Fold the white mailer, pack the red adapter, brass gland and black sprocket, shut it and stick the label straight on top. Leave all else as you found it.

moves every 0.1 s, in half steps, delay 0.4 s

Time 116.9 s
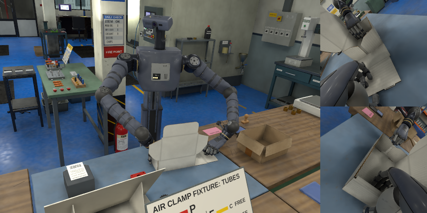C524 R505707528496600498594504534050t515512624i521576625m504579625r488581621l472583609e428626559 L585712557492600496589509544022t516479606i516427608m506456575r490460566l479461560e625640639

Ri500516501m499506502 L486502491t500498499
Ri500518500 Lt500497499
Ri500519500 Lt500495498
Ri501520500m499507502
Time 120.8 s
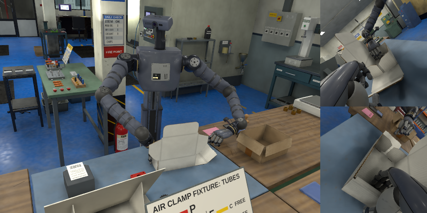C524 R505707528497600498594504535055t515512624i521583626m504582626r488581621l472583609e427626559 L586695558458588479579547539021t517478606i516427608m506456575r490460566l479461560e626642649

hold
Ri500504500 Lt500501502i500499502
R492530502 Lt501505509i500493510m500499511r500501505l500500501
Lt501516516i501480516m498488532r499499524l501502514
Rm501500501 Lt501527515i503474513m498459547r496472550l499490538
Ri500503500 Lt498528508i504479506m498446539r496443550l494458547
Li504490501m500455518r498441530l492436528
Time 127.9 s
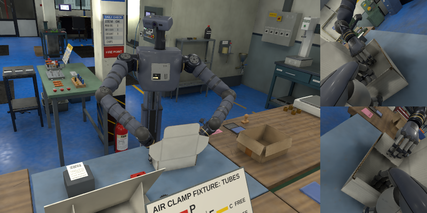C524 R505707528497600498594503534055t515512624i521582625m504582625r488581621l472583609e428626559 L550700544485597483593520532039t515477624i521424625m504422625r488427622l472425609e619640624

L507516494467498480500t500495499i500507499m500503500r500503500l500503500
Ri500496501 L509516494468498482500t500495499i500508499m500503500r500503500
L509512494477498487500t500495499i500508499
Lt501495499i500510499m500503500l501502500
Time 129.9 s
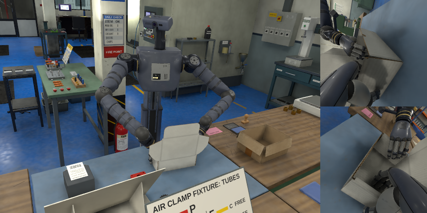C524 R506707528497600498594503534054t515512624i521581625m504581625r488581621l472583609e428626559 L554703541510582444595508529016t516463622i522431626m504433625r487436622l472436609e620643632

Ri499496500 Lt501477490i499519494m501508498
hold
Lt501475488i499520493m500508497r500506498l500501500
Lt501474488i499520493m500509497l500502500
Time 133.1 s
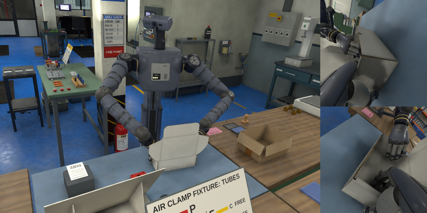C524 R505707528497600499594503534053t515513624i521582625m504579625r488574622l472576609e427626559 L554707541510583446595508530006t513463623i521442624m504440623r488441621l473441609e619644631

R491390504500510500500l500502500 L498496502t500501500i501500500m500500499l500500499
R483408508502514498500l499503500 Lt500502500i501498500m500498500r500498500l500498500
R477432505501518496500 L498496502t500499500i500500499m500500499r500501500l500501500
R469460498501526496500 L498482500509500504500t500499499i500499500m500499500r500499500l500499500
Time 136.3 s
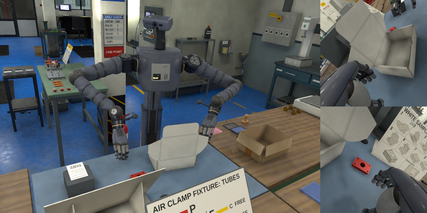C524 R460691520500600500537500407064t515507624i521586626m504586626r488586621l472589609e386610579 L571678555497600494547507588050t515486624i521421625m504421625r488420622l473419610e632628644

hold
hold
B504500503
B515500514
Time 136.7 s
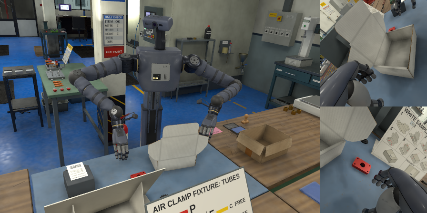C524 R460691520500600500537500407064t515507624i521586626m504586626r488586621l472589609e386610579 L571678555497600494547507588050t515486624i521421625m504421625r488420622l473419610e632628644

B530501528
R507506492 L505506493 B540501537
B541501536
B531501528
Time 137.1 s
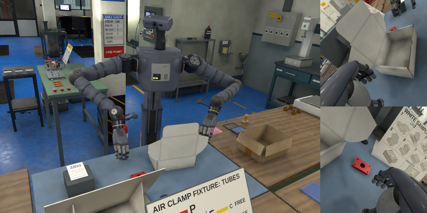C524 R462690517500600500538500408064t515507624i521586626m504586626r488586621l472589609e388610575 L573677555497600493545507589050t515486624i521421625m504421625r488420622l473419610e633628643

B515500515
R491490514
hold
L491492516
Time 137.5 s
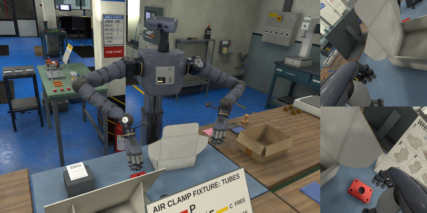C524 R483692496500600501547501412064t515507624i521586626m504586626r488586621l472589609e402610548 L589679545497600494536506593050t515486624i521421625m504421625r488420622l473419610e638628642

R500500500
hold
hold
hold
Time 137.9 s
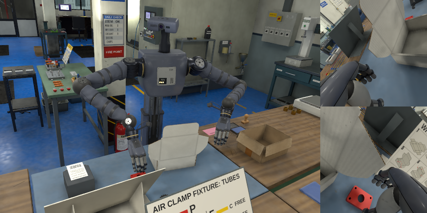C524 R482689499500600499548499412064t515507624i521586626m504586626r488586621l472589609e402609548 L588677549498600493536507593050t515486624i521421625m504421625r488420622l473419610e639628642

hold
hold
hold
Lt501502501i500497501m500503499r500501500
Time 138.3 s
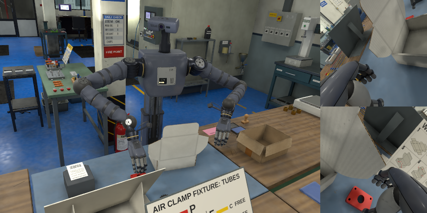C524 R483691496500600501548501412064t515507624i521586626m504586626r488586621l472589609e403610547 L589679546497600494536507593050t515486624i521421625m504421625r488420622l473419610e638628642

Lt500510501i498488501m500517490r500512496l500504500
Lt500519500i496481500m501531472r501531481l503526493
Lt500522498i495482499m502531456r502536461l506539476
Lt500517497i496485497m502517461r502526452l505536455
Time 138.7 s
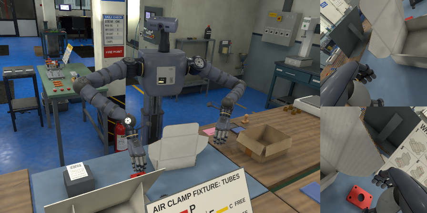C524 R483691497500600500548500412064t515507624i521586626m504586626r488586621l472589609e403610547 L589678547497600494536507593050t515486625i521420625m504421625r488420622l473419610e638628642

Lm501503481r502510465l503516461
Lt500504499m500501494l501503478
Lm500501497r500500495
Ll500500498
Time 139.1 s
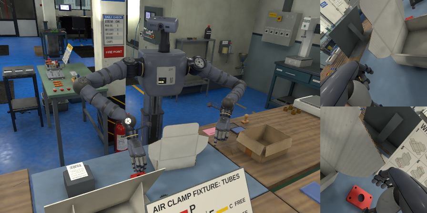C524 R483690498500600500548500412064t515507624i521586626m504586626r488586621l472589609e403610547 L589678547498600494536507593066t515508624i516398625m506456582r489459584l479459585e638628642

Lm500500498l500500498
Ll500500498
Ll500500498
Lt500496501i500501500
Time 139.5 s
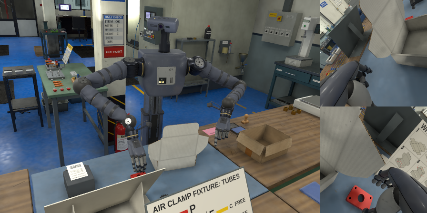C524 R483691497500600500548500412064t515507624i521586626m504586626r488586621l472589609e403610547 L589678547498600494536507593070t515512623i515397625m506457575r490460567l479461563e638628642

R500518500 L503502487500498500500t500498501i500499500l500500498
R498548500500502500500t500501500m500499500l500501500 L512508469502494500500t501497501i500501500
R498564498 L515512456502492500500t501497501
R500558498500502500500r500499500l501500500 L516514452502492500500t500497501
R500546500t500503500l500498500 L516512452500492500500t500495501i500499500r500500499
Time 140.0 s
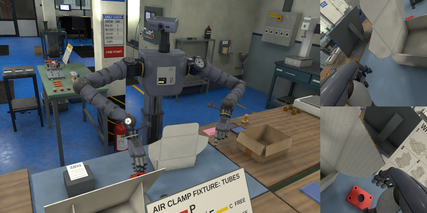C524 R483691497500600500548500412064t515507624i521586626m504586626r488586621l472589609e403610547 L589678547497600494536507593068t515511623i515400625m506457574r490460567l478461561e638629641

R500536502t500508500i500497500m500498500 L517510454500492500500t500485503i500509502m500500498r500500498l501499498
R498526500t500501500i500499500m500499500l499501499 L517510454502492500500t500496500i500500499m500500499r500499500l501500500
R500516500t500499500i500501500r500499500l500501500 L517512454502492498500t500499499i500499499m500500501l500500501
R500508500t500498500i500499500m500499500r500498500l500499500 L517512454500492498500i500495498m500500501r500500501
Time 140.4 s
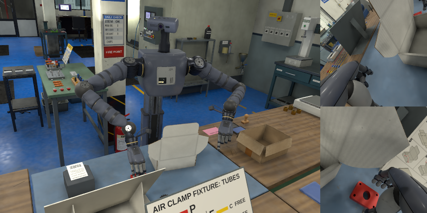C524 R483703497500600500547501411063t515508624i521586626m504585626r488586621l473589609e406617546 L592681537498600495530505595063t515508624i515403626m506457574r490460567l478461559e636633634

Ri501500500m500499500r500499500l500498500 L518512451500490500500t500500499i500496498
Rt500509500i500492500m500491500r500491500l500490500 L518512451502490500500t500497500i500502498
Rt500512500i500489500m500488500r500488500l500489500 L517512454502492500500t500495500i500499499
Rt500511500i500489500m500488500r500488500l500489500 L517510454500492498500t500496499i500491498
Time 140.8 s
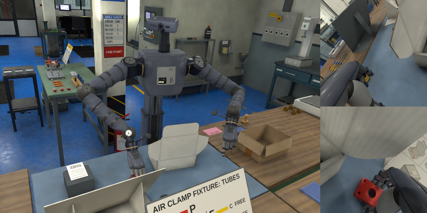C524 R483708497500600500547500411059t515511624i521585626m504583625r488585622l472589609e407619546 L596683527499600496525504597054t515501625i515407627m506457574r490459566l479461559e632635626

R498506502t500499500i500496500m500500499r499500500l500497500 L517512454500492498500t500496497
Rt501513498i500498499m500498499r500499500 L516512452502492500500t500495494
Rt501526494i500493498m500496498r500497499 L516512452502492500500t500496493
Rt502533491i500488497m500492498 L516512452500492498500t500497494
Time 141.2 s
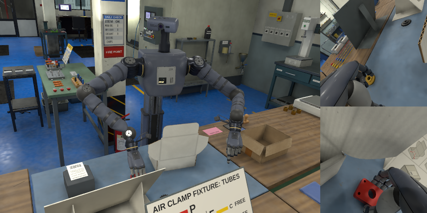C524 R483708497500600500547500412047t515516625i521578626m504577626r488576622l473577609e407619546 L600686517498600497518503598051t515498625i515408626m506457574r490460566l478461560e628637617

Ri500486498 L516512452500490498500t500496494i499500500
Rt501531491i500483497m501488497r501495499l500497500 L517512454502490500500t500492499i500509502m500500499r500500498l501500499
L517510454502492500500t500498497i500502500m501500500r500500499l501500500
L516512452500492500500t500494492i500509499m500500501r500500501
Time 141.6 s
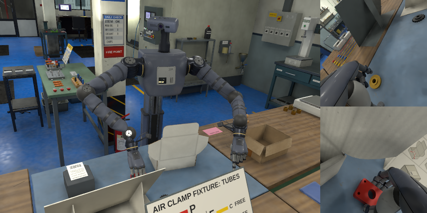C524 R483708497500600500547500412045t516518624i521578625m504577625r487576622l473576609e407619546 L604689506499600499512502599049t515492618i515399625m506457574r490460566l478461560e623638608

Rm500489498 L516512452500492498500i500507495m500500501r500500501
R498498500 L513510465500494498500t500497494i500509492
R498488502 Li501512483
R498474500e494482499 L502500498t501499499i501510487
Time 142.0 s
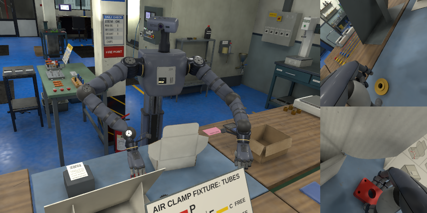C524 R483708497500600500547500411044t516518624i521578625m504577625r488576622l473573609e407619546 L607691496499600500506500600041t516486614i515405626m507457574r490460565l479461559e616637598

R500460502e490474500 Lt500495499i500504503m500500498r500500499l500500499
R500448502e488474502 Lt500501500i499498501m500500499r500500499l500499500
R500440500t499531491e485470505 Lt500497500i500503497l500500499
R502452500e490474502 Lt501492499i502512490m500500498r500500498l500500498
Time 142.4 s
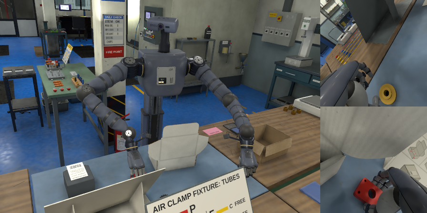C524 R482707497500600500546500411044t516518624i521578625m504577625r488576622l473573609e406617546 L609693490500600500502500600029t516483607i516420613m506457575r490460566l479461560e612636593

R500478500 Lt501485496i503517491m500500497r500500497
Lt500504500i500498498m500500501r500500501l500500501
hold
Lr500500502
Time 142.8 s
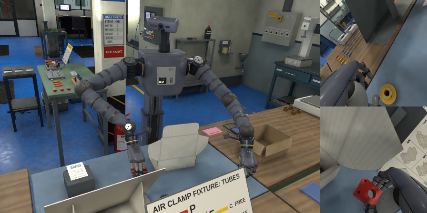C524 R483695497500600500546500411044t516518624i521578625m504577625r488577622l473573609e404611547 L609693490500600500502500600025t516480606i516424611m506457574r490460565l479461559e612636594

R500498502
R500484529500490500500
R498462566500478500500
R498448588500470500500
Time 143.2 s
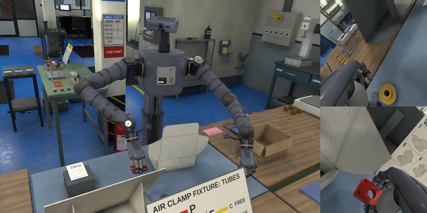C524 R482694497500600500546500411044t515518624i521578625m504577625r488577622l473573609e404611547 L609693490500600500502500600024t516480606i516426607m506457574r490460566l479461559e612636594

R502446594500466500500
R509450588500464500500
R515456581502464500500
R523462571502464500500
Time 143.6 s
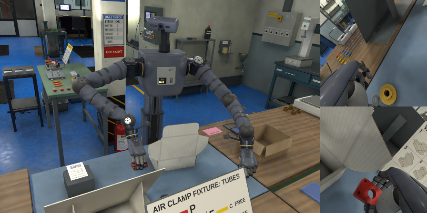C524 R482687509500600500558500419044t515518624i521578625m504577625r488577622l473573609e397608552 L609693490500600500502500600027t516482606i516424607m506457574r490460566l479461560e612636594

R530466563500464500500
R534472556500464500500
R541478547502462500500e516486478
R544486536502464500500e528486467
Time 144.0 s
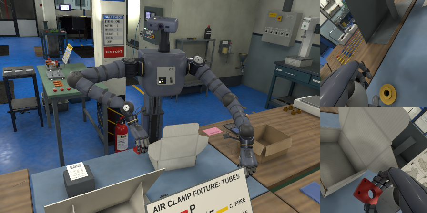C524 R484679525500600500576500434044t515518624i521578625m504577625r488577622l473573609e391604558 L609693490500600500502500600027t516482606i516424607m506457574r490460566l479461560e612636594

R551492526502464500500
R557498519500464500500
R564500511500464500500
R573502505500464500500
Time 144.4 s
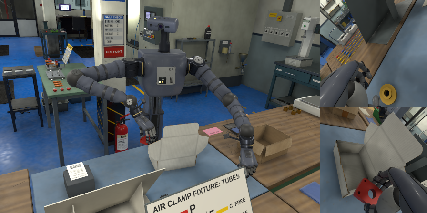C524 R492673536500600500591500458044t515518624i521578625m504577625r488577622l473573609e395602554 L609693490500600500502500600027t516482606i516424607m506457574r490460566l479461560e612636594

R579506497500464500500
R586510490500464500500
R590516483500466498500e600500450
R567536486500476498500e579514467
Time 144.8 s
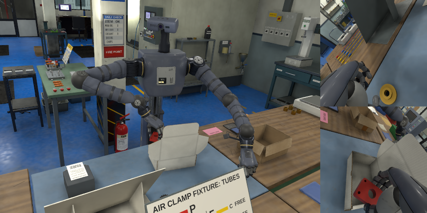C524 R505673539500600500599500484044t515518624i521578625m504577625r488577622l473573609e407601543 L609693490500600500502500600027t516482606i516424607m506457574r490460566l479461560e612636594

R527560494e538528486
R500578500e518542496 Le503496497
R494584501t499531491i499484497m501488497e516550501
R496578501e515542501
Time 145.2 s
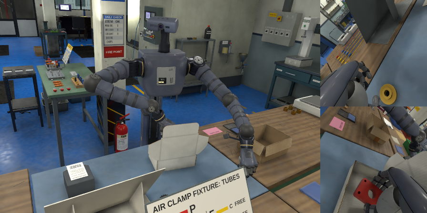C524 R524676537500600500599500510044t515518624i521578625m504577625r488577622l473573609e427602533 L609693490500600500502500600027t516482606i516424607m506457574r490460566l479461560e612636594

R498572500500500500500
R502556500
R500544500 Lt500502501i500498500
R498532500 L499504504
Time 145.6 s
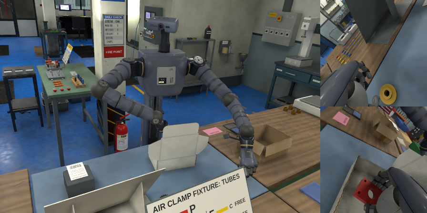C524 R525693537500600500599500512044t515518624i521578625m504577625r488577622l473573609e431611532 L609692490500600499502501600027t516482606i516424607m506457574r490460566l479461560e613635593

R498522500t499528493i500486498m501489498r500495499 L500512508
R500512500t499513498i500494499m500495499r500498500 L502516508
Rt500499500i500501500m500501500r500501500 L503516503t500499499i500501500
Rt500499500i500502500m500502500r500502500l500502500 L500516500
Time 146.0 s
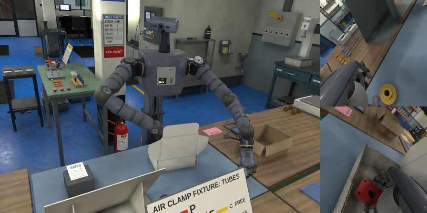C524 R525705537500600500599500512044t515518624i521578625m504577625r488577622l473573609e434617533 L610693490500600500502500600028t516483607i516423607m506457574r490460566l479461560e613636594

Rt500498500i500503500m500503500r500503500l500504500 L498516498
Rt500497500i500504500m500504500r500504500l500505500 L500512500
Rt500493499i500506500m500506500r500504500l500509500
Rt501494500i500503500m500507500l500508500 L500500500500498500500
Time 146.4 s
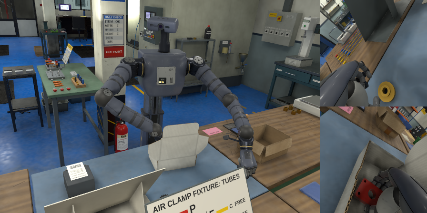C524 R526707537500600500599500512047t514516624i521578625m504578625r487578622l473573609e434618533 L610696491500600500502500600029t516483607i516423607m506457574r490460566l479461560e612637594

Ri500499500
Rt501500500i500498500m500504500 L500500500
Rt500500501i500501500m500505500r500502500l500503500
R498472500t499500500
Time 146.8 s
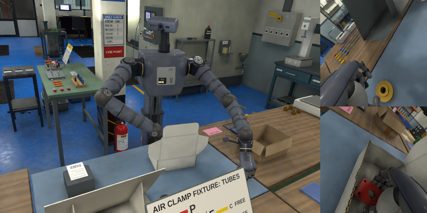C524 R525707537500600500599500512056t514511624i521584625m504582625r487582622l473581610e434618533 L610698491500600500502500600028t516483606i516423607m506457574r490460566l479461560e612638594

R500432500t500499500i500503500m500504500r500503500l500503500
R502402500t500498499i500503500m500499500r500503500l500502500e481444496
R500392502t500497500i500503500r500503500l500502500e477434497
R494400518t500496500i500504500m500500501r500504500l500503499e472442502
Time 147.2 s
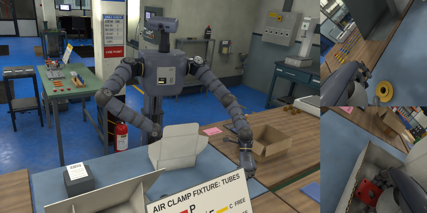C524 R525707537500600500599500512061t515509625i521583625m504588625r487584622l473586609e433617533 L610698491500600500501500600028t516483606i516423607m506457574r490460566l479461560e611638594

R486418542m500501500e469456507
R488448537m500501500
R494480518
Rt500499500
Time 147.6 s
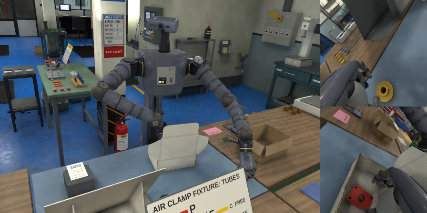C524 R525686537500600499599500512066t515507624i521587625m504588625r487587622l473589609e428605532 L610698491500600500501500600028t516483606i516423607m506457574r490460566l479461560e612638594

hold
hold
hold
hold
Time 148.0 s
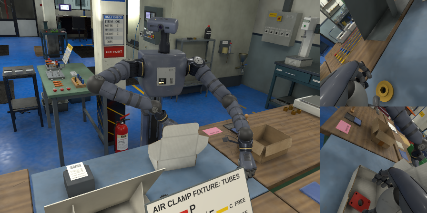C524 R523677543500600499599500512069t515505624i521589625m504589625r487589622l473592608e425601533 L610698491500600500501500600028t516483606i516423607m506457574r490460566l479461560e612638594

Rt500497501i499504501m500492498r500497500
Rt500492500i497509500m500470486r500478494l501488503
Rt500487499i495512499m501459468r501460477l505462496
Rt500487498i495512498m502465457r502457454l507447472
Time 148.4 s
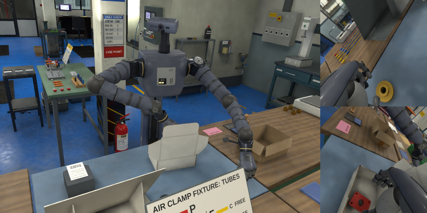C524 R523677543500600500599500512070t515504624i521589625m504589625r487589622l473592608e425601533 L610698491500600500501500600028t516483606i516423607m506457574r490460566l479461560e612638594

Rm502483464r502473453l504462452
Rr502491472l502485459
Rr501499492l499502479
Rm500500498r501500498l500502494
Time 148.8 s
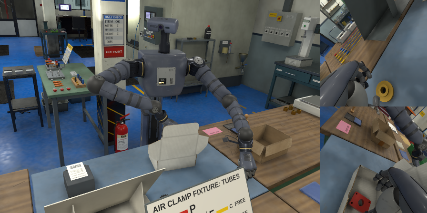C524 R523677543500600500599500512067t515494624i517600625m505553603r488557608l476565610e425601533 L610698491500600500501500600028t516483606i516423607m506457574r490460566l479461560e612638594

R489494494t500502501i500498501r500500498l500501497 L500508500t500499500i500501500
R453478479r500500496l501500498 L500534500t500496499i500503499m500500499r500500499l500500499
R421466466t500504501i500496501 L498554500t500499500i500501500m500500501r500500501l501500500e475508489
R407464456t500509502i500496501m500500499r500500497l500500498 L496550501t500497500i500503500m500500499r500500499l500500499e473508487
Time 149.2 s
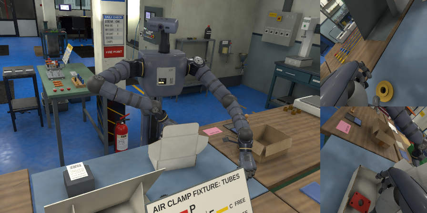C524 R523677543500600500599500512072t515488623i515606624m506543575r490540570l478539563e425601533 L610698491500600500501500600028t516483606i516423607m506457574r490460566l479461560e612638594

R406472451t500503500i500499500m500500499r500500499l500500499 L498536500t500501501i500500501m500500501r500500501l500500501e480508492
R411482447t500505501i500498500 L500528502
R416488442t500512502i500490502m500500497r500501498l500500498 L502518500t500501500i500501500
R417496438500502502500t500502500i500501499m500500501r500500501l500500501 Lt500498499i500503499m500500499r500500499l501500499
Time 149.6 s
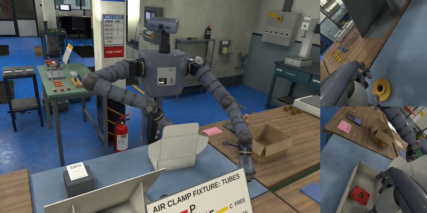C524 R512672538500600500599500512066t515491624i515601625m506544574r490540567l479539560e411597541 L610706491500600500501500600025t516481606i516425607m506457574r490460566l479461559e607640592

R416504434500504500500t500501499i500505498r500500501l500500501 L500508502502502500500t501492498i501507498m500500497r500500497l501500497
R418508430500504500500m500500502 Lt501487497i502512496
R423508424t500501499i500500498 Lt502483496i503515495m500500497r500500497l501500497
R434510422500504502500t500504500i500502499r500500499e502500498 Lt502486497i502512496m500500497r500500497l501500497
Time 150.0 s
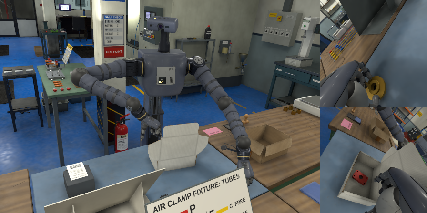C524 R492668526500600500599500512051t515501626i515590628m506544572r490540565l479539558e397599551 L609710491500600499501501600025t516481606i517426607m506457575r490460566l478461560e605641591

R455512422500506502500t500512501i500494501m500500497r500500497l500500498e512498487 Lt502485496i502513496m500500497r500500497
R489514429500514502500t500502500i500502499m500501500r499500500l501500500e527502472 Lt502485495i502514495m500500497r500500497l500500498
R526520437500522502500t500503495i500494495m500500501r500500501 Lm500500497r500500497l500500498
R558528445498530500500t500500493i500497494l500500501 Lm500500497l500500498
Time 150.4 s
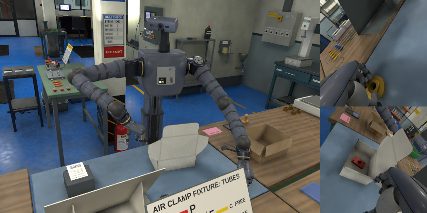C524 R474669510501600500600499509053t515500624i515592627m506543574r490540566l479539560e394600555 L609711491500600500502500600015t516475605i518433605m506456571r490460563l479461557e605641591

R579534448498534500500t500503493i500494491
R590536450500536500500t500503493i500496492 Lm500500497r500499498l500499499
R589538448500534500500t500507498i500494500m500500499r500500499l500500499e575500449
R586538445498532500500t500501497i500501500r499500500l501500500
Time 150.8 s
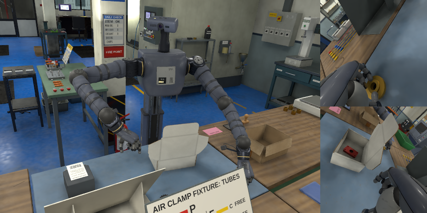C524 R474673496500600501600500496045t515507623i515588624m506544574r490540566l479539560e401601548 L609711491500600500502500600014t516474606i518433607m506456567r491460559l479461554e605641591

R584538441498530500500t501505492i500497493m500500499 L502504502m500499498r499499499l500499499
R581540440498528500500t501502492i500499492m500500501 L502496502
R580540436498528500500t500503493i500497492m500500501 L502482500
R580540436498528500500t500503497i501496496 L500466500t503482492i503516492r500498499l500499499
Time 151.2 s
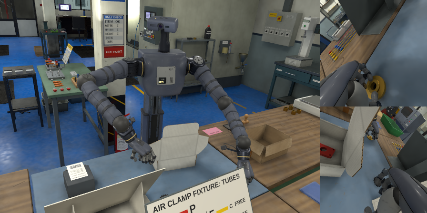C524 R492681485500600501596500471036t515512616i515582619m506544574r490540566l479539559e417602537 L609710491500600500502500600014t516474606i518433607m506456564r491460557l479460552e605640591

R568536447498524500500t500503499i500497499e601526483 L500450500
R539518471498514498500t501508498i501492498m500500497r500501498l500500498 L500438502
R512502491t500501500i500501500m500500499r501500500l499500500 L500438502
Rt501505499i501496498m500500499r500500499l500500499 L498460500
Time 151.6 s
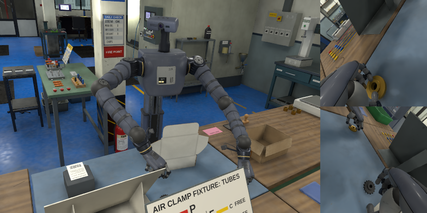C524 R510689471500600501587501452031t516515607i515580610m506544575r490540566l479539560e439609530 L610708491500600500502500600014t516474607i518434607m506455562r490459557l478459551e607639592

R498500502498500500500t500497501i500502500m500500502r500500501l500500501
Rm500500501
hold
Ri500501500
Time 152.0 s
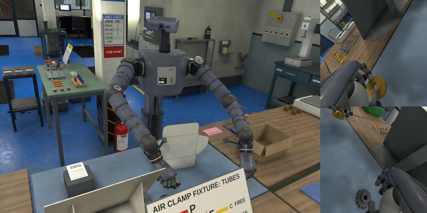C524 R517693465500600501583500444024t516520606i516575608m506544573r490540565l478539559e446610529 L610697491500600500502500600014t516474607i519434607m506455562r490457556l478458551e612637594

hold
hold
R498498500 L498498500
R500498500
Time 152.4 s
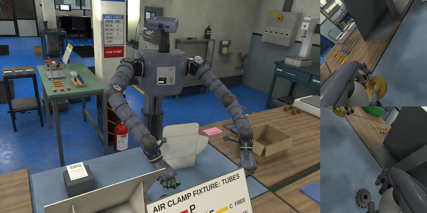C524 R517693465500600500583500444026t516518607i516576608m506544574r490540566l478539560e446610529 L610697491500600500502500600014t516474607i519434607m506455562r490457556l478458551e612637594

hold
hold
R500526492500512500500 L484484540500504500500
R499552484500524500500i500499500 L468470582500508500500
